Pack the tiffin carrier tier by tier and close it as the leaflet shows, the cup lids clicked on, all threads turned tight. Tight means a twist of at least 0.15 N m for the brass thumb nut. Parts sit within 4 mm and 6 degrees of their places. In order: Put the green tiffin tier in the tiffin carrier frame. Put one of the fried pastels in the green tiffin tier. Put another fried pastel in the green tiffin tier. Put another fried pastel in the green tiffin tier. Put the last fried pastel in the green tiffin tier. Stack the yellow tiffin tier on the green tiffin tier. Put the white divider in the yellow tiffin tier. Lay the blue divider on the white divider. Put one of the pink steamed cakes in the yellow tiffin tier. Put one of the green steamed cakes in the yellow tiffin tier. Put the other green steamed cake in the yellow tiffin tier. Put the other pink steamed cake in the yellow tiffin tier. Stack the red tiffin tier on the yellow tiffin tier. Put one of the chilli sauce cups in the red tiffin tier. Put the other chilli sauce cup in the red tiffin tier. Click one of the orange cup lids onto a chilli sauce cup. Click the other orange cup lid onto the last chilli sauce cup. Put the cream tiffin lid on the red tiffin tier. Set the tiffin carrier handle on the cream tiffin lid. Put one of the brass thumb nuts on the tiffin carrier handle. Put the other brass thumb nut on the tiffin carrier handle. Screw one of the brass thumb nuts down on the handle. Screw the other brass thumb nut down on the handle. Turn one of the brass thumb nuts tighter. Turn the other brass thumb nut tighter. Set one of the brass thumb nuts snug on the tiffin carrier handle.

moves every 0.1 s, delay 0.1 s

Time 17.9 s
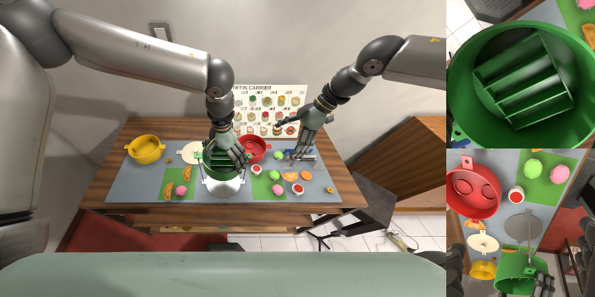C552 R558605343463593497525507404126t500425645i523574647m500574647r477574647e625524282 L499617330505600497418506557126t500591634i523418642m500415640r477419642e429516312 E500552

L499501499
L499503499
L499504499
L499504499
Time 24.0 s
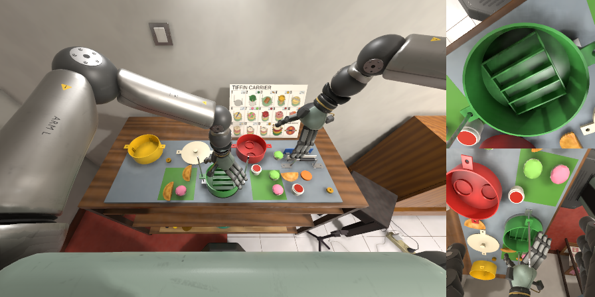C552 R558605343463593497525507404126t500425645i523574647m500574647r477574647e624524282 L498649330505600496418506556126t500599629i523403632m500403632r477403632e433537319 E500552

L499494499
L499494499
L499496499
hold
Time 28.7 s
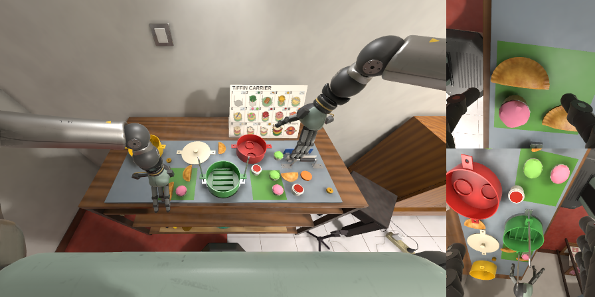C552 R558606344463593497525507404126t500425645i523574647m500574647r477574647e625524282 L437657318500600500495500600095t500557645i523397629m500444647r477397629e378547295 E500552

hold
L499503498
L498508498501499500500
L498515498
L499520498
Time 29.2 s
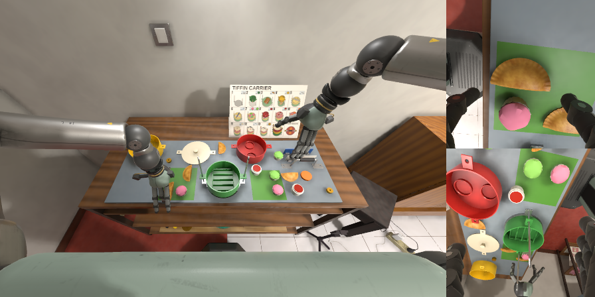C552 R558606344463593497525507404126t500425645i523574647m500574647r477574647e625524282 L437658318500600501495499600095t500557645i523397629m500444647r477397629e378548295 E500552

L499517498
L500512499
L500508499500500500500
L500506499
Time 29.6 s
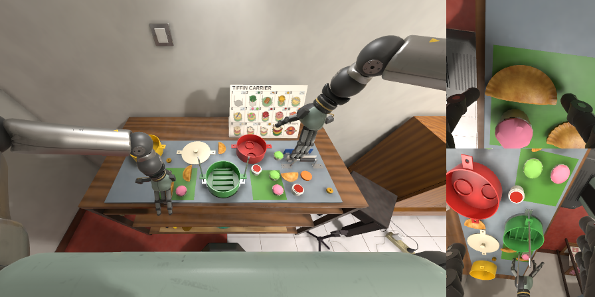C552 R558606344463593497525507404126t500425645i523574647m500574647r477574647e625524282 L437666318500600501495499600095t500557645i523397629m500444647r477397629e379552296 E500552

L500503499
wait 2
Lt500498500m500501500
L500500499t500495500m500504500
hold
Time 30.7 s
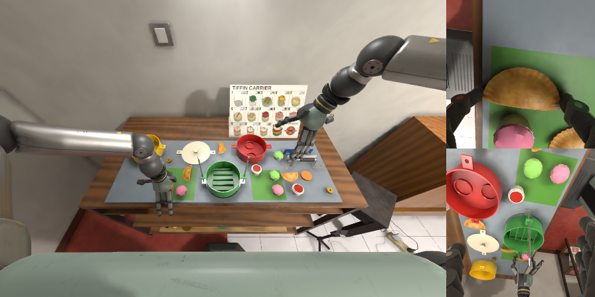C552 R558606344463593497525507404126t500425645i523574647m500574647r477574647e625524282 L437668318500600501494499600084t500553645i523397629m500451647r477397629e379554297 E500552

Lt500499500i500501501r500502501
L499500499t500497500i500505504m500505500r500504504
Lt500496500i500506505m500507500r500506505
Lt500495500i500506505r500506505
Lt500495500i500506505r500506505
Lt500495500i500506505m500506500r500506505
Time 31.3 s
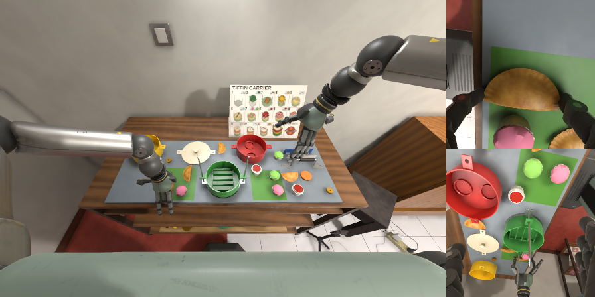C552 R558606344463593497525507404126t500425645i523574647m500574647r477574647e625524282 L437668318500600501494499600082t500552645i523402633m500452647r477402633e379554297 E500552

hold
Li500502501r500501501
Li500499499m500507500r500499499
hold
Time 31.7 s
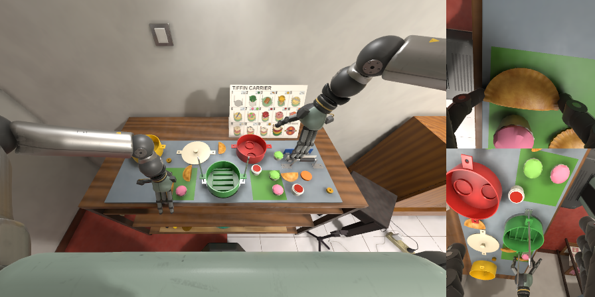C552 R558606344463593497525507404126t500425645i523574647m500574647r477574647e625524282 L437668318500600501494499600081t500551645i523408638m500452647r477407637e379554297 E500552

hold
Ri500502499r500502499
Ri500510496r500510496
Ri500517491r500517491
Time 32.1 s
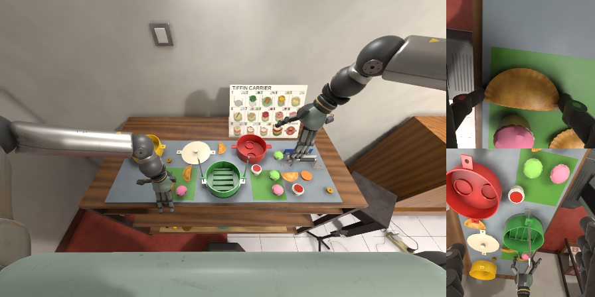C552 R558606344463593497525507404126t500425645i523575646m500574647r477575646e625524282 L437668317500600501494499600081t500551645i523410639m500453647r477409639e379554297 E500552

Ri500516492r500516492
Ri500516490r500516490
Ri500513491r500513491
Ri500510492r500510492
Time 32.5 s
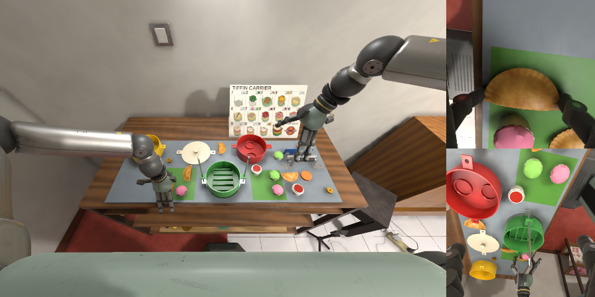C552 R558606344463593497525507404126t500424645i523595636m500574647r477595636e625524282 L437668318500600501494499600081t500551645i523410639m500453647r477409639e379554297 E500552

Ri500504496r500504496
Ri500503497r500503497
R498498499501499500500t500504500i500502498m500497500r500502498 L500496499
R494497499504496501500t500507500m500493500 L500489499
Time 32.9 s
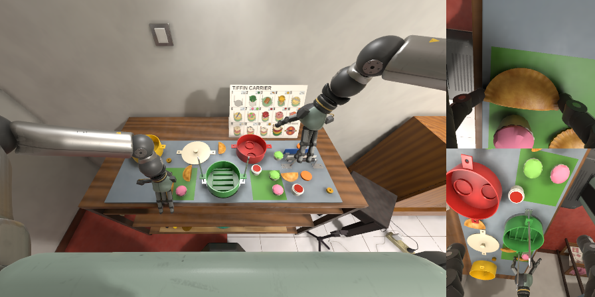C552 R558606344463593497526507404126t500424645i523601630m500574647r477601630e625524282 L437668317500600501494499600081t500551645i523410639m500453647r477409639e379554297 E500552

R488494499508491502500t500510500m500490500 L502479501500497499500
R481490498512486504500t500510500m500490500 L505468502500493497500
R475487498517482505500t500509500m500490500 L508457504499487495500
R470485498521478506500t500508500m500490500 L512447507498480492500e492477488
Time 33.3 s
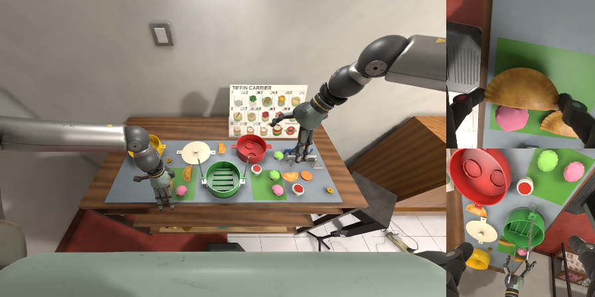C552 R552603344459591503540521411109t500435645i523602629m500562647r477602629e626524281 L438657318503600501487500599081t500551645i523409639m500453647r477409639e377550294 E500552

R467483498524475505500t500506499m500489499 L516441510498476490500e491475486
R466483498525475504500t500506499m500489499 L517440510499475490500e491478485
R466483498526476504500t500506500m500489500 L516440510498475490500e491480485
R466484498526477503500t500508500m500489500 L516440510498475490500e493482486
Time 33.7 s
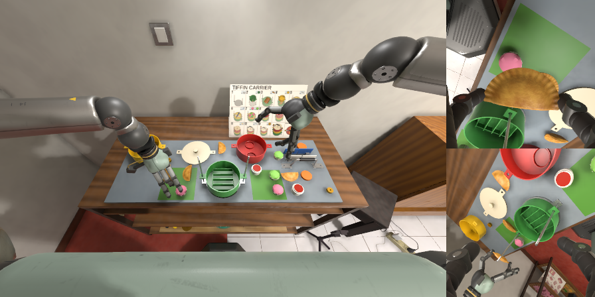C552 R538595344449584518565551444089t500443645i523602629m500549646r477602629e628525278 L445632323517599502454506589081t500551645i523409639m500453647r477409639e372539288 E500552

R466484499527478502500t500508500m500489500 L517440510498475490500e493483487
R466484499528478501500t500509500m500488500 L517441510498475489500e497485489
R467484498528479500500t500509499m500488500 L519452511496473488500e496491492
R469485498527482499500t500509500m500488500 L520473512493471486500e498501497
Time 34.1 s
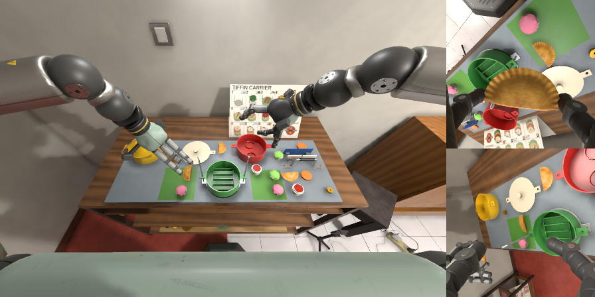C552 R523588344440573531575565493067t500451645i523602629m500536646r477602629e628525278 L453606328530595508426518565081t500551645i523409639m500453647r477409639e369532282 E500552

R471491501522485499500t500509500m500488500 L522489513491469484500e497509499
R473500504516489500500t500509500m500490500 L522497514490469483500e497513500
R479506506509494500500t500510500m500495500 L521500513488470483500
R486508505t500511500m500496500 L522500513487471482500
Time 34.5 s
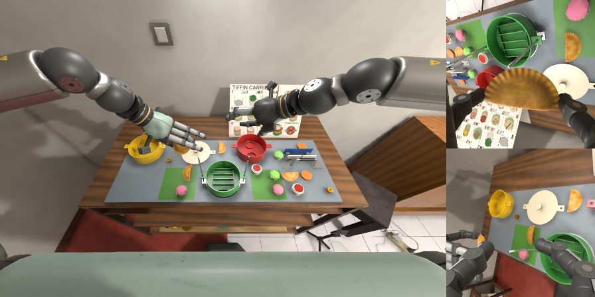C552 R510586346433564538574561527045t500461645i523602629m500523647r477602629e625525283 L463601334547587513413544522081t500551645i523409639m500453647r477409639e368534281 E500552

R492506503t500512500m500498500 L522500512486472482500
Rt500512500 L523500511484472482500
Rt500504499m500493498 L523500512483474482500
Rt500514495i500496504m500477491r500496504 L523499513481476481500
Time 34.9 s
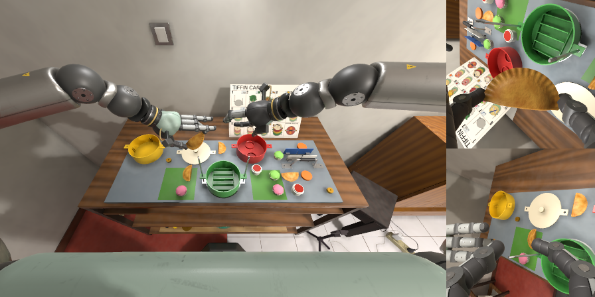C552 R507588347433564539574561529030t500473645i523602629m500520646r477602629e622525287 L473601340563576517428565475081t500551645i523409639m500453647r477409639e368541281 E500552

Rt500502500i500501500m500501501r500501500 L522498513480477481500e504513506
Rt500503500i500500499m500501501r500500499 L522497513478478481500
Rt500499502m500513504 L523496513477480480500
Ri500502498r500502498 L523496512477481480500
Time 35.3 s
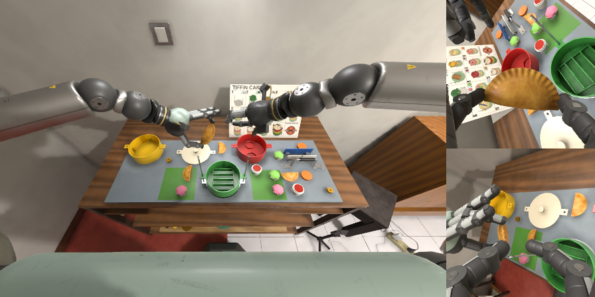C552 R507588347433564539574561528019t500478644i523601631m500514645r477601631e622525287 L483600346576562519463566435081t500551645i523409639m500453647r477409639e369547284 E500552

L521496511478481481500
L519496510481483483500
L515497507485487487500
L510498504491491491500
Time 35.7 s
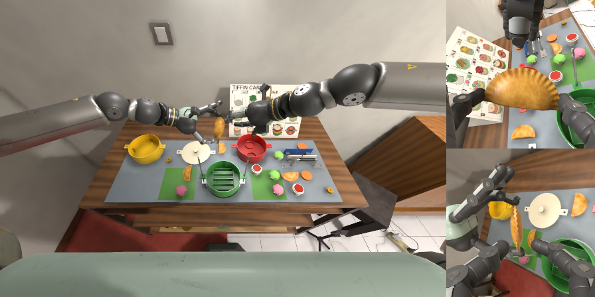C552 R507588347433564539574561528025t500478645i523601631m500520646r477601631e622525287 L492599352585547523498547411081t500551645i523409639m500453647r477409639e371555287 E500552

L505499502495495495500
hold
hold
hold
R499503502500499502500
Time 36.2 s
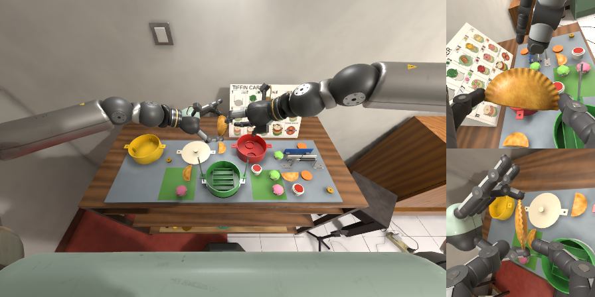C552 R507588347433564539574561528025t500478645i523601631m500520646r477601631e622525287 L494598353587543525507540409081t500551645i523409639m500453647r477409639e371558287 E500552

R497507506499498503500
R494509507499498503500
R492510506499498503500
R491508505
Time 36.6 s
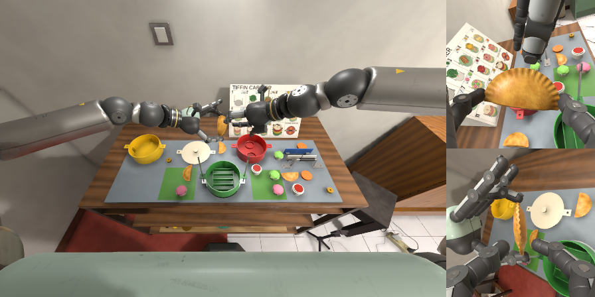C552 R506591349430562537572563529025t500478645i523601631m500520646r477601631e621528289 L494598353587543525507540409081t500551645i523409639m500453647r477409639e371558287 E500552

R492506503e492498509
Re493497506
R499500499
hold
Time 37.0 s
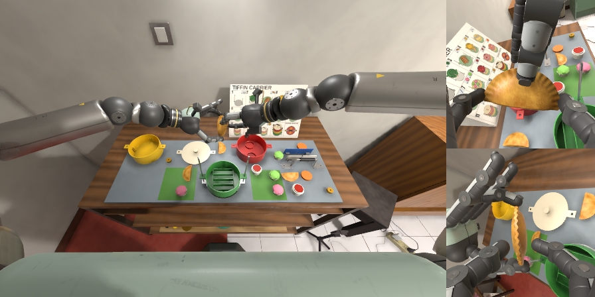C552 R503594351429561535570565530025t500478645i523601631m500520646r477601631e619528292 L494598353587543525507540409081t500551645i523409639m500453647r477409639e371558287 E500552

hold
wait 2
Rt500503500i500502498m500497500r500502498
Rt500505500m500496500
Rt500505500m500496500
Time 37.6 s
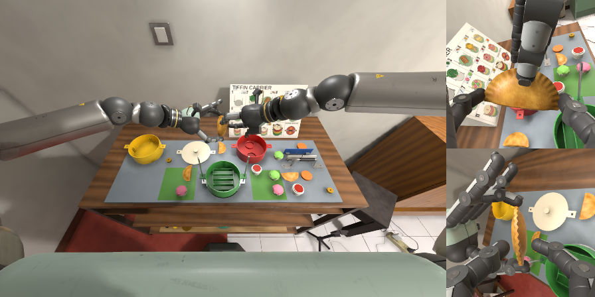C552 R503594351429561536570565530024t500478645i523601631m500520646r477601631e619528292 L494598353587543525507540409081t500551645i523409639m500453647r477409639e371558287 E500552

Rt500505500i500502498m500496500r500502498
Rt500505500m500496500
Rt500505500m500496500
Rt500505500m500496500
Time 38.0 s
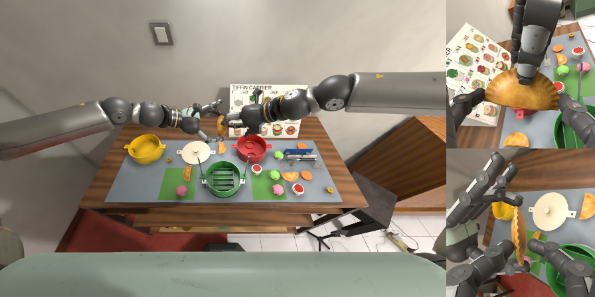C552 R503594351429561536570565530014t500484645i523600631m500515646r477600631e619528292 L494598353587543525507540409081t500551645i523409639m500453647r477409639e371558287 E500552

Rt500505500m500496500
Rt500505500m500496500
Rt500501500m500498500
Rt500503499i500502498m500495498r500502498
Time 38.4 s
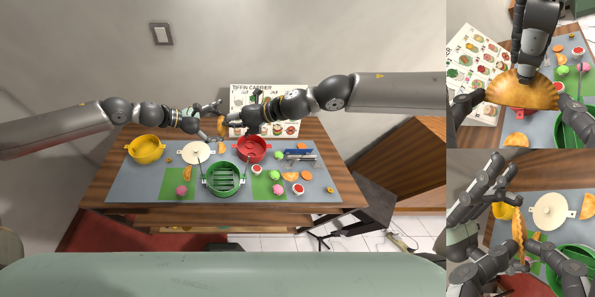C552 R503594351429561536570565530006t500488645i523600632m500512647r477600632e619528292 L494598353587543525507540409080t500551645i523409639m500453647r477409639e371558287 E500552

Rt500503498i500499501m500494497r500499501
Rt500505498i500497502m500493497r500497502
Ri500497502r500497502
Ri500497502m500494498r500497502
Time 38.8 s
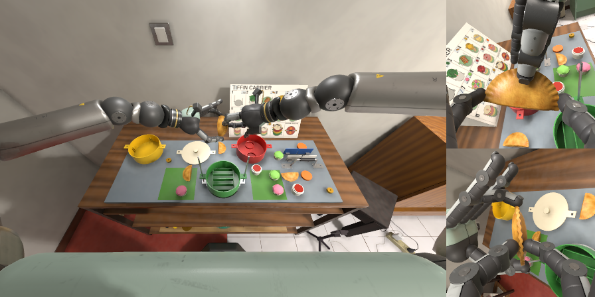C552 R503594351429561536570565530004t500489645i523598633m500511646r477598633e619528292 L494598353587543525507540409080t500551645i523409639m500453647r477409639e371558287 E500552

Ri500495504r500495504
Ri500494504r500494504
Lt500498500i500498499m500503500r500498499
Lt500501500i500499500m500500501r500499500
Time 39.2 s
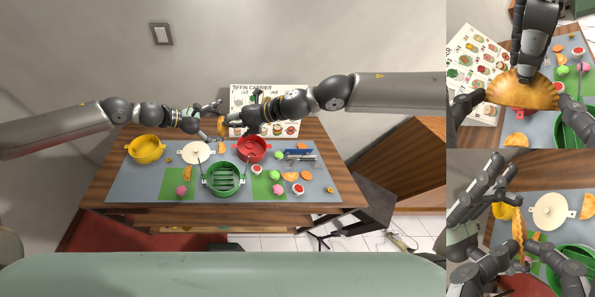C552 R503594351429561536570565530004t500489645i523593637m500511646r477593637e619528292 L494598353587543525507540409080t500551645i523409639m500453647r477409639e371558287 E500552

Ri500498501r500498501 Lm500499500
Lt500501500
Lt500501500m500499500
Lt500501500m500499500
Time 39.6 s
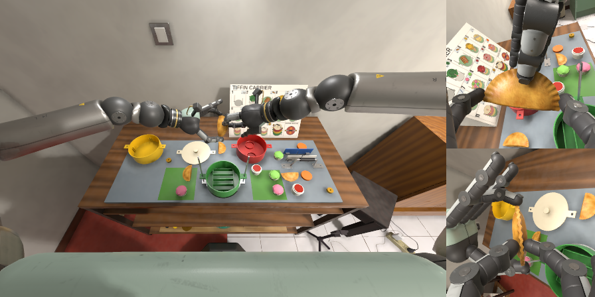C552 R503594351429561536570565530004t500489645i523589639m500511646r477589639e619528292 L494598353587543525507540409084t500553645i523410639m500451647r477410639e371558287 E500552

Lt500505500m500495500
Lt500506500i500493495m500493500r500493495
Lt500505500i500495496r500491493
Lt500502500i500490492
